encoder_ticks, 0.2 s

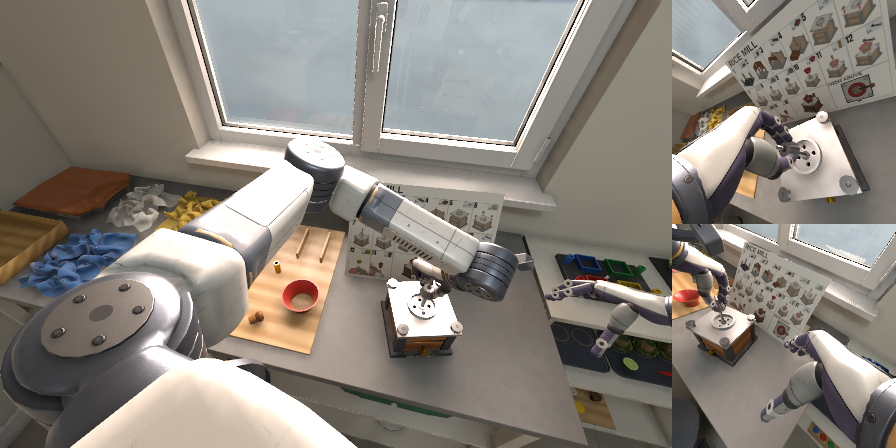R joints 54 21 -39 59 82 -78 -26, 632 -102 223, -34 26 -90, 61 79 0, 96, tips 15 -12 123, 21 106 124, 4 106 125, -13 107 122, -28 104 102. L joints 80 27 -103 100 53 -101 133, 533 150 194, -4 2 -100, -54 -84 1, 18, tips 15 -31 124, 23 -62 125, 6 -65 125, -10 -43 56, -22 -42 51. Torso joints 888. Base. Camera 110 56 754, 53 49 -69, 68 -74 0
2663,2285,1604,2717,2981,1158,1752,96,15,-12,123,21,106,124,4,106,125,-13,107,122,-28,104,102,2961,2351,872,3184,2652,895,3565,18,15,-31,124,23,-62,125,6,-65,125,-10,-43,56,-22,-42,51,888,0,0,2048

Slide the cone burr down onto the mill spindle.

2663,2285,1605,2719,2981,1157,1753,96,15,-12,123,21,106,124,4,106,125,-13,107,122,-28,104,102,2935,2337,844,3153,2628,931,3579,3,15,-40,121,23,-59,124,6,-58,122,-10,-42,56,-21,-41,51,888,0,0,2048
